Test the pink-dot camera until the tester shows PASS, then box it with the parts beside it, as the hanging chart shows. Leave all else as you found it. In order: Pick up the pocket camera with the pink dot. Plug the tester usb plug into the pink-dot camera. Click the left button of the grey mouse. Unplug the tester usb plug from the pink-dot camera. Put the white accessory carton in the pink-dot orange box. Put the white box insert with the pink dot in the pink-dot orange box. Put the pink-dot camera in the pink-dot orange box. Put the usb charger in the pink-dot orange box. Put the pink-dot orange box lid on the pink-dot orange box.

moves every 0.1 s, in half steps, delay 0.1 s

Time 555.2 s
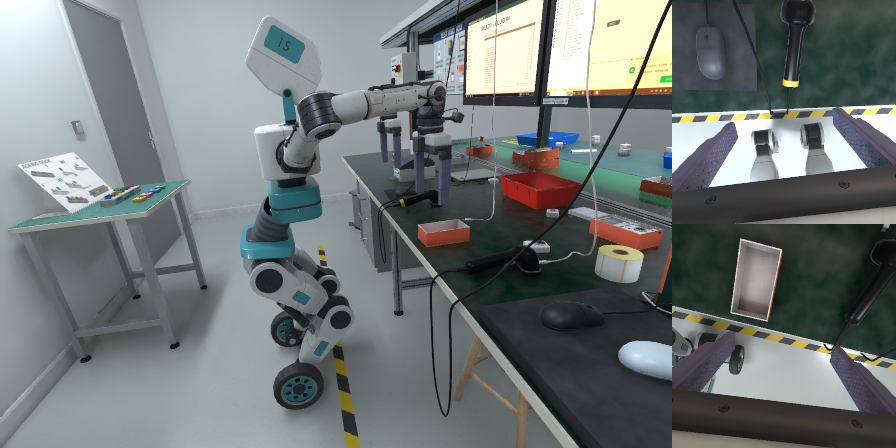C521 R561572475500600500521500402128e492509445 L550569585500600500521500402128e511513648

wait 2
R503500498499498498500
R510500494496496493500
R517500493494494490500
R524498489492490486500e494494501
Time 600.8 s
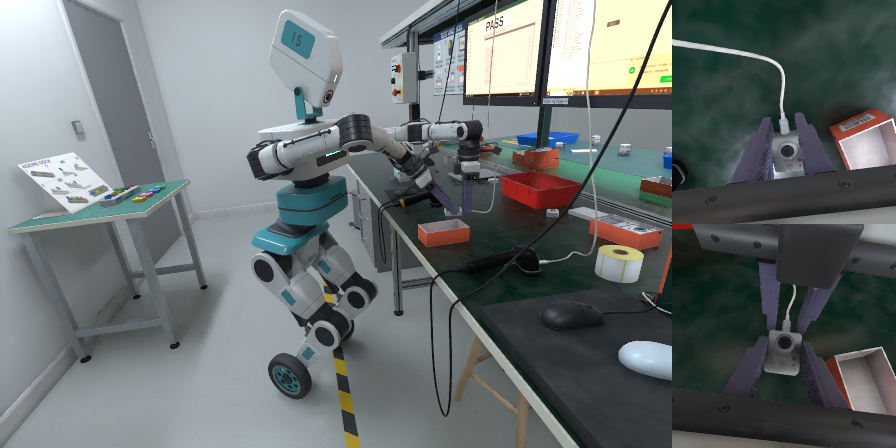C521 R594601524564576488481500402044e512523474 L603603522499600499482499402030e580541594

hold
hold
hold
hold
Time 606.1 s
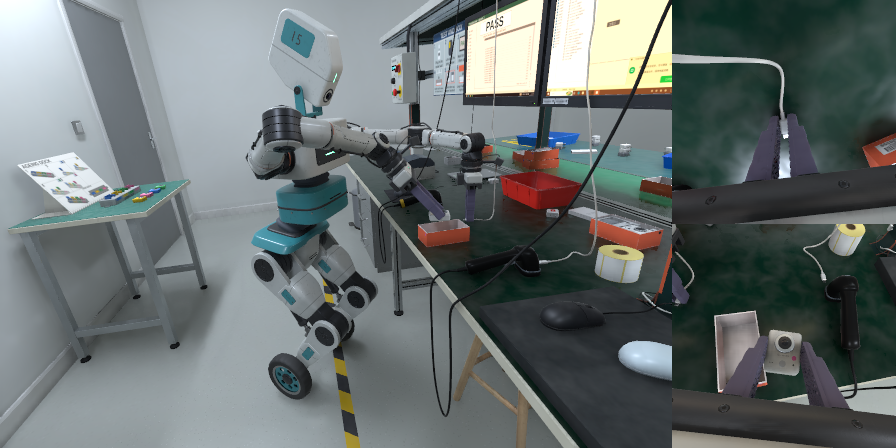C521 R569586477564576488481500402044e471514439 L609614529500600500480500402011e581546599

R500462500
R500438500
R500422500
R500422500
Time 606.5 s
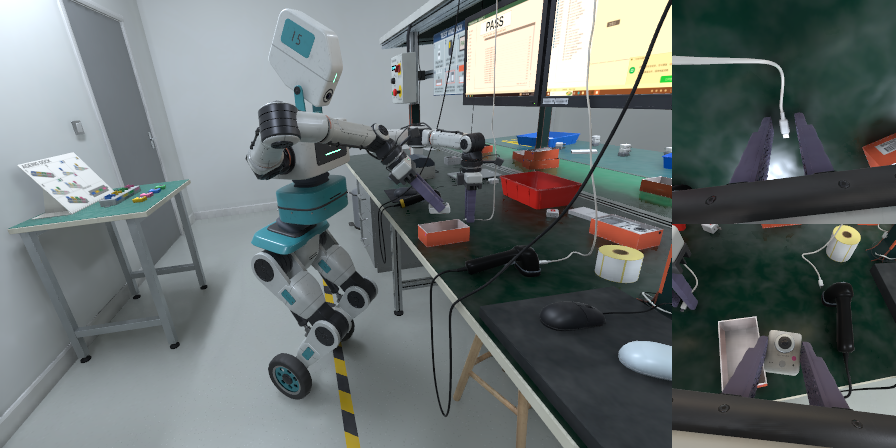C521 R569578477564576488481500402044e469510439 L609614529500600500480500402030e581546599

R500434500 L500496500
R500456500 L500478500
R502474499 L500456500
R500488500 L494434501502504499500
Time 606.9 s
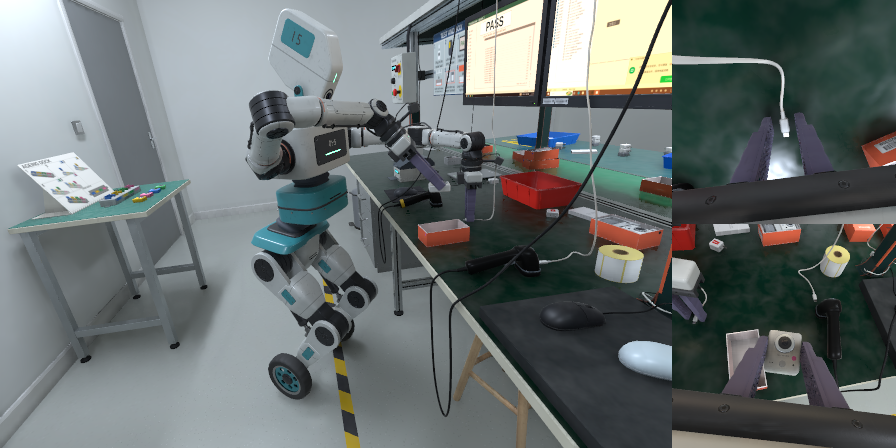C521 R569564478564576488481500402044e466505440 L609612529500600500480500402030e581545599

L481420499503512498500
R500500500 L450420496509530495500e498454497
L418428498513548495500
L401434503512558498500
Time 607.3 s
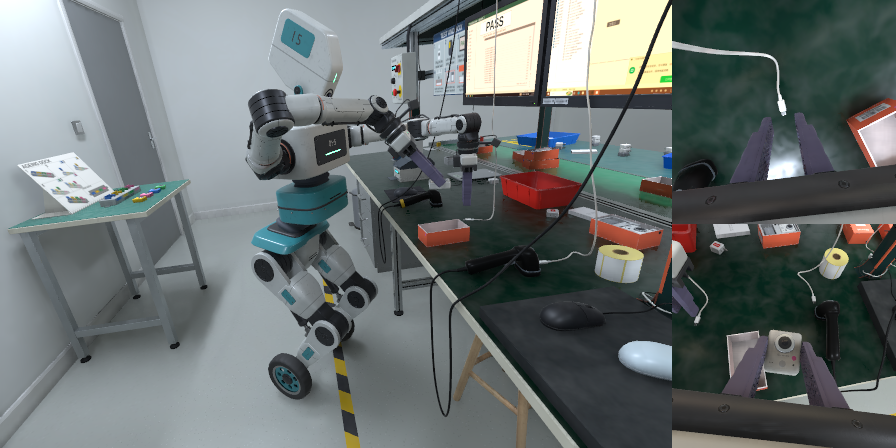C521 R569562478564576488481500402044e466505441 L604596529502600503469503405030e581537599

L396436510510560501500e494448506
L393438518506558503500e491432517
L392440524503558505500e489438522
Re497492504 L391442527504558507500e486438519
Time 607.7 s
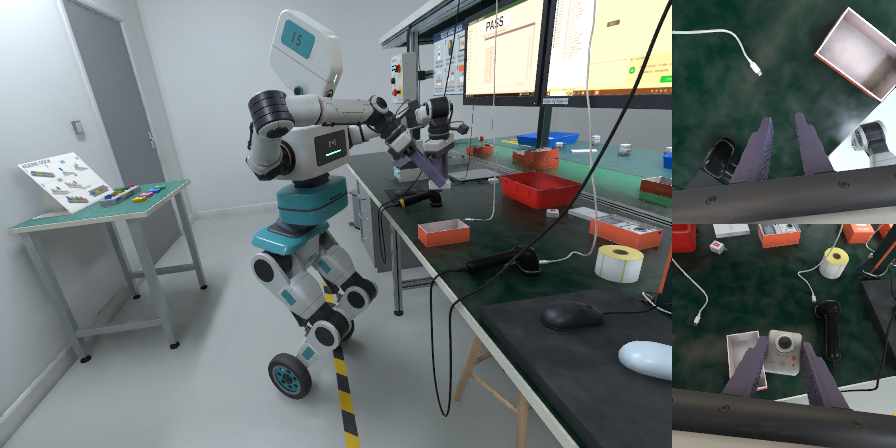C521 R569562477564576488481500402044e466505441 L581581531507599507432510428030e580526601

L394444527505556504500e484442509
L405450526505550502500e480444502
L421460523506544499500e477446497
L443472516506532499500e483462494
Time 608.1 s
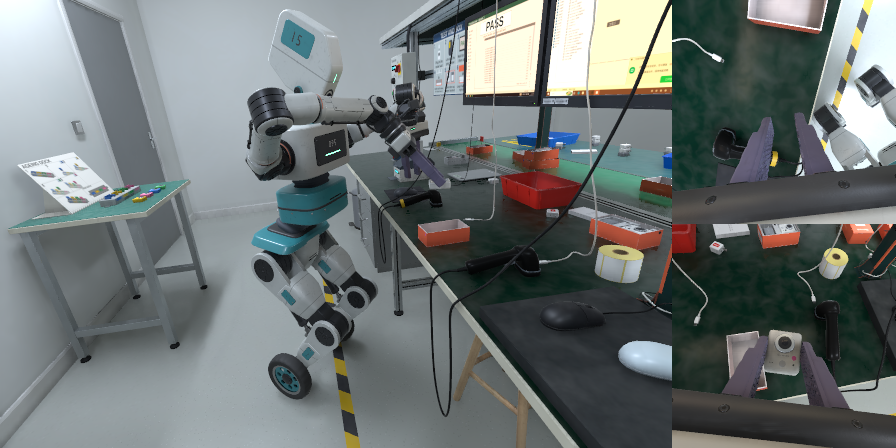C521 R569562477564576488481500402044e466504441 L559569537509599507408511462030e576512603

L464482509504518500500
L484492504503508501500
hold
hold
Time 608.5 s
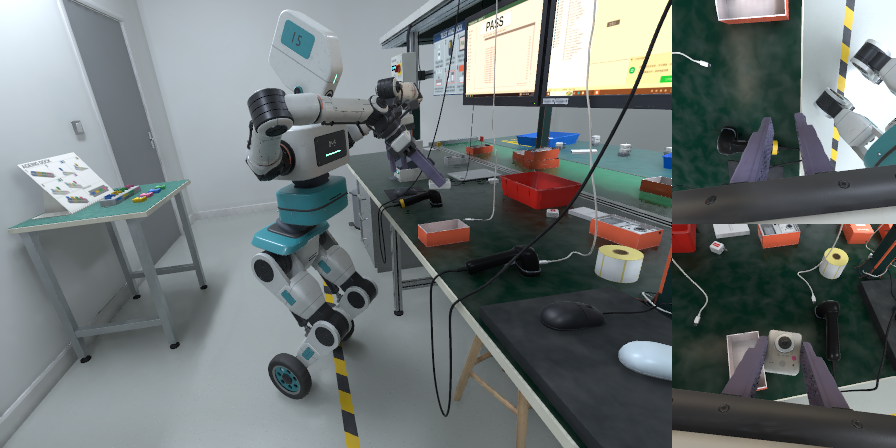C521 R569562477564576488481500402044e466504441 L551565540512599508403513478030e573507602

hold
R500504500 L500506500
R500518500e500520500 L500520500e500518500
R500536500e500538500 L500534500e500536500
